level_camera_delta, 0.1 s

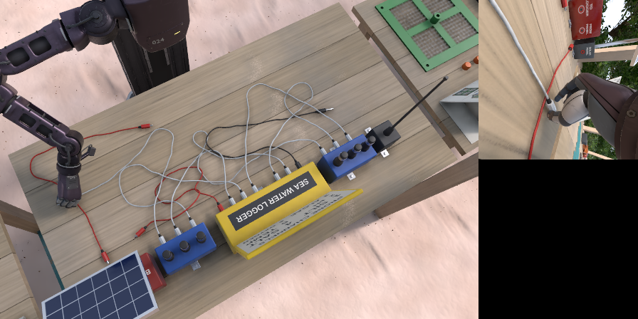R -456 1213 260, -55 79 -27, 44 0 -90, 11, tips 13 23 104, 13 56 105, 5 36 63, -8 34 56, -18 33 50. Base. Camera 1231, 5 95 31, 100 -6 0

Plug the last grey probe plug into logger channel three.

R500506500500500500502t500499501i500501500m500500500r500500500l500500500 B500500500
